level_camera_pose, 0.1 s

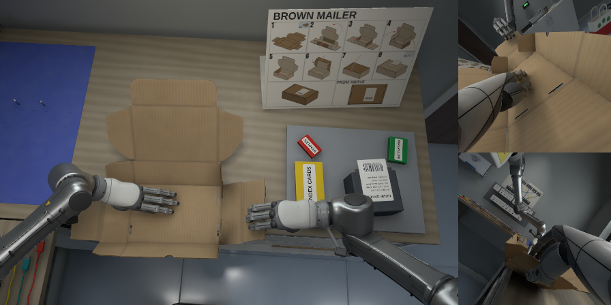R 77 923 132, -62 78 1, -78 -62 1, 27, tips 15 28 134, 25 69 136, 6 72 136, -11 74 131. L -258 1041 199, 8 100 0, -99 8 7, 39, tips 31 -105 100, 29 -154 105, 5 -165 110, -19 -156 105. Base. Camera 1882, 0 94 33, 100 0 0
R519731283438578501422438501027t500500500i500500500m500500500r500500500 L436760300508600500401508507039t500500500i500500500m500500500r500500500 B500500500

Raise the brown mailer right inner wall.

R519731283438578501422438501017t501505500i500493500m500494500r500496500 L434763299503600500400503508038t499505505m505513512
